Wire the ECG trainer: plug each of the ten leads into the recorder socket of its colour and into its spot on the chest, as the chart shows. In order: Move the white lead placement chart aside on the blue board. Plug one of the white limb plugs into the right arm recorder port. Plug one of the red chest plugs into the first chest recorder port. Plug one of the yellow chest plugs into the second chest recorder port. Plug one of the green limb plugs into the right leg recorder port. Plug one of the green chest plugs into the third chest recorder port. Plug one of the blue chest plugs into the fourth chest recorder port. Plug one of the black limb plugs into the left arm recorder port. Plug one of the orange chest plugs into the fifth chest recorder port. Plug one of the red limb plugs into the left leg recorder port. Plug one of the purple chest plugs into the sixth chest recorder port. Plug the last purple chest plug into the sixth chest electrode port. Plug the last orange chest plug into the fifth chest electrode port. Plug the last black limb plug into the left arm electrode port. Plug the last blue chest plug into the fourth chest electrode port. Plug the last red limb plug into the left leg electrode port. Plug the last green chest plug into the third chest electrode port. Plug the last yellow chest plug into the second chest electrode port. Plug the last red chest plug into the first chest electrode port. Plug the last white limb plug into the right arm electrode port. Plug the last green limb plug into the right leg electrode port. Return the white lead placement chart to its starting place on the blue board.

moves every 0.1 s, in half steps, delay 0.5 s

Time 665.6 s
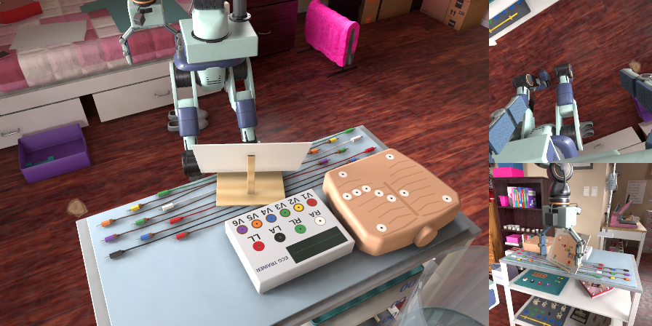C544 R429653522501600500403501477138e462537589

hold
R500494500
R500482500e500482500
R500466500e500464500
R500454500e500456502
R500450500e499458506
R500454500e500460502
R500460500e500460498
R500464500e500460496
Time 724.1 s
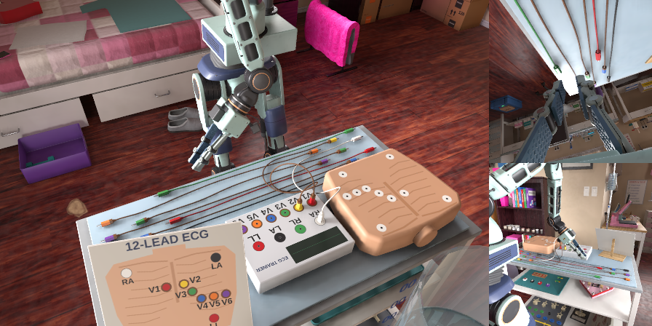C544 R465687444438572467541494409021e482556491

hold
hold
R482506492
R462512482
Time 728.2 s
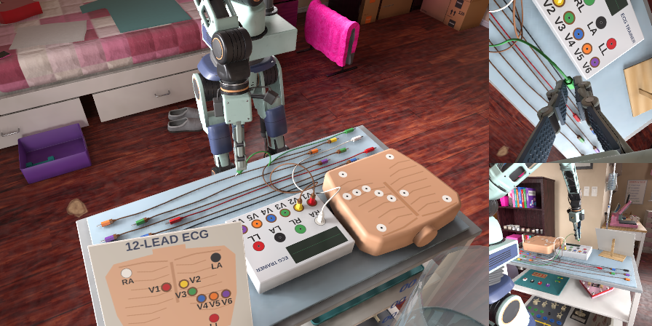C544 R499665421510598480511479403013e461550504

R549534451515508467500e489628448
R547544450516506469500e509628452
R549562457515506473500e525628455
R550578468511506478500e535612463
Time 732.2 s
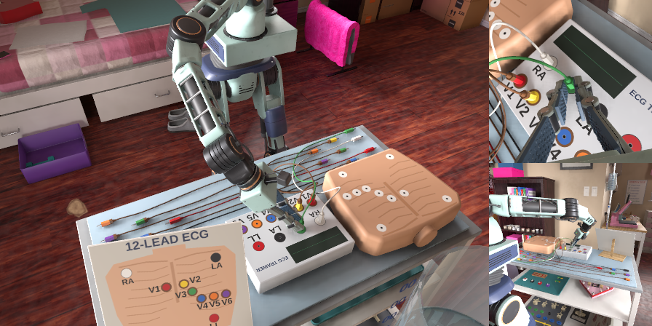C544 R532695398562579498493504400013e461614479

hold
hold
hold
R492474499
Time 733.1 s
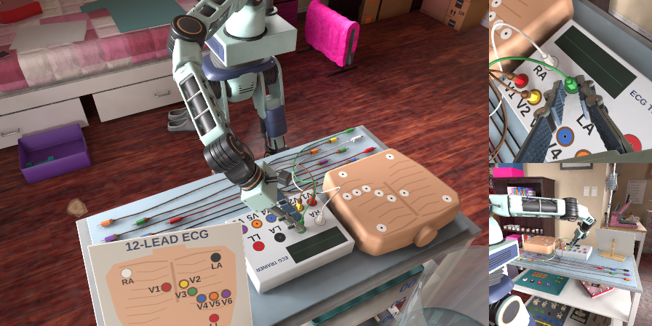C544 R532694399561579499493504400021e462614479

R443482514486492531500
R445494514487492534500
R447500515487492534500
R448500513485492533500
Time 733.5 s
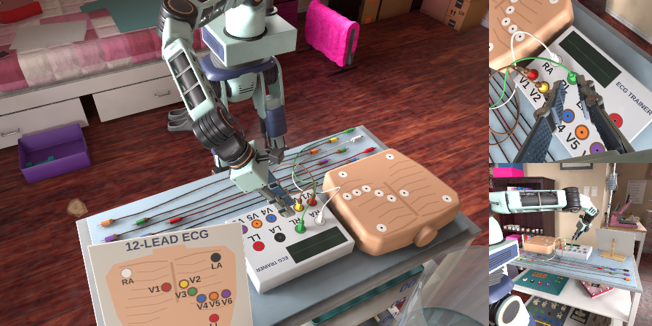C544 R524678399557582497494501400021e457603482

R445500514487492534500
R447500515487492534500
R447502515487492534500
R445504516489492534500
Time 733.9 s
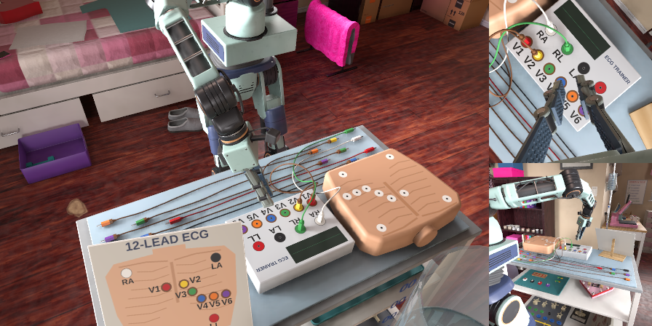C544 R511675402536593490501489401021e453588487

R444506518491490535500
R442508517491490535500e520462509
R440508519491492535500e523466507
R438510518493492536500e529470503
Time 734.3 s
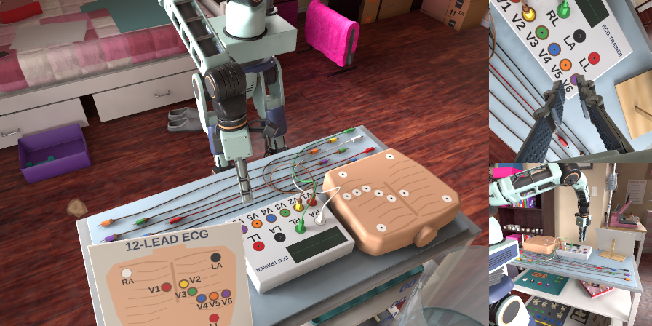C544 R500675405513597482510480403021e454575491

R439514521495492536500e530478499
R439516521495492536500
R436518522497492537500
R434518523499492537500
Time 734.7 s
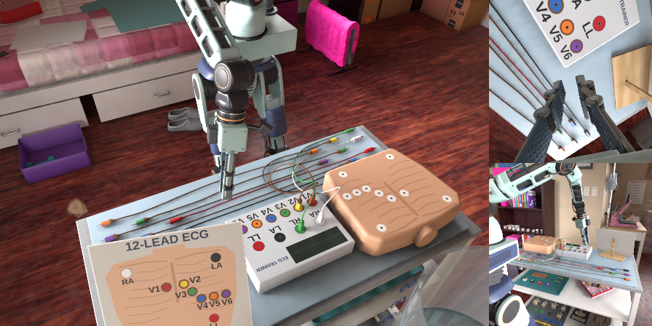C544 R487676409489596474523477405021e458565494

R436520524499492537500
R436522524499492535500
R434524523499492535500
R433532521499492535500
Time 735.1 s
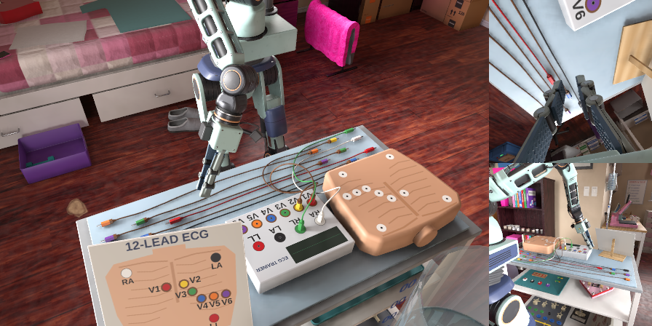C544 R473680413466588468535480408021e464560494

R436552516500492534500e501558465
R443568509500494527500
R458568501500498515500
R477556499
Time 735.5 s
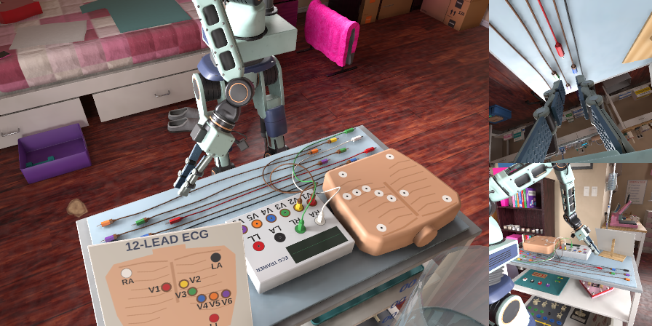C544 R458684418446576464545490411021e469561491

R492530498499500502500
R498510499
hold
hold
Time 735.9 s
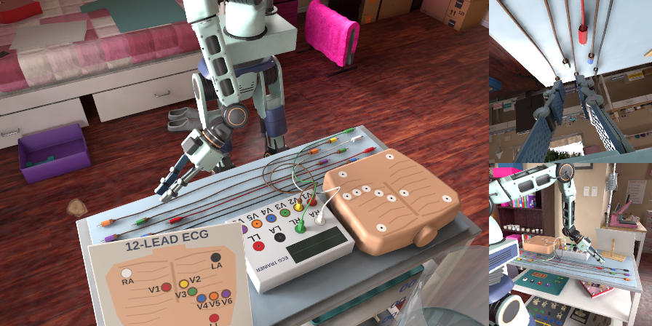C544 R445696421432563461550500414021e470572484

R484504491
R467510479
R452520472499500497500
R452526472
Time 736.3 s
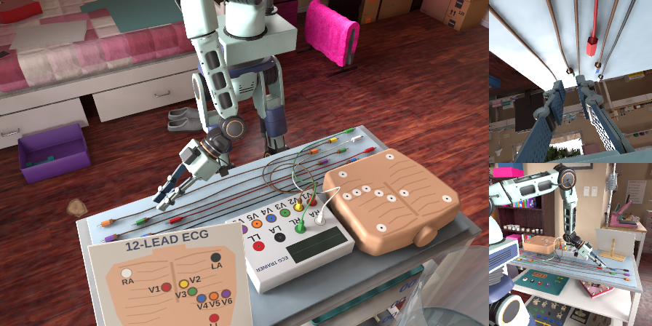C544 R443702421432561461550501414021e469580481

R466530481
R485528489500500500500
R495518496
R498506499
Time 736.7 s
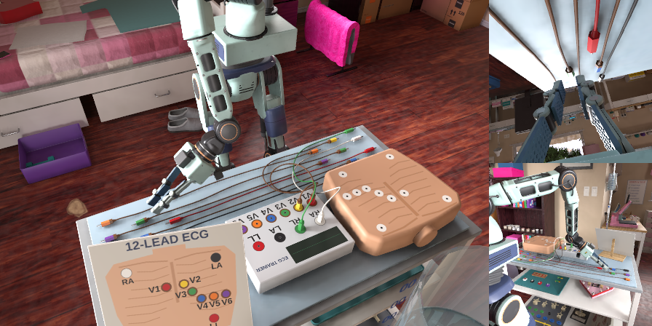C544 R439703418432562461550501414021e468581481

hold
R500500500500500500479
R500500500
hold
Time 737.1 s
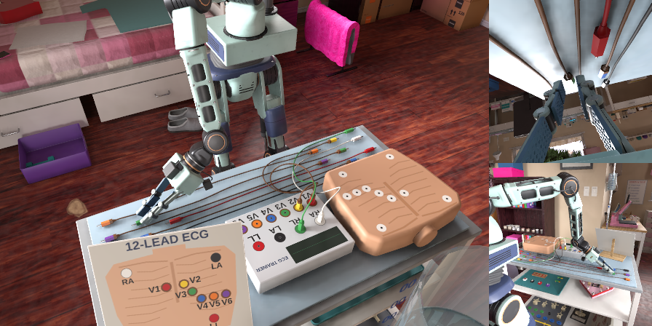C544 R432709414432562461550500413021e465587481

hold
hold
hold
hold
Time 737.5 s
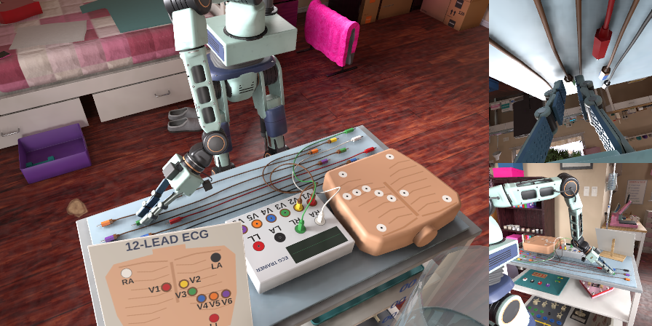C544 R432709414432562461550500413015e465588480

hold
R504474501502502494500
R507444504504504487500
R515418507505506478500
R525406508506506475500
R542406505507506471500e487408555
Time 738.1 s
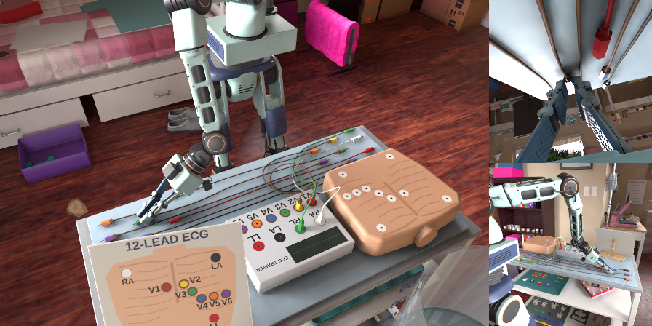C544 R432709414432562461550500413013e465588480

R561418505506508466500
R577434503505508464500
R586446500506506462500
R592454500506506462500
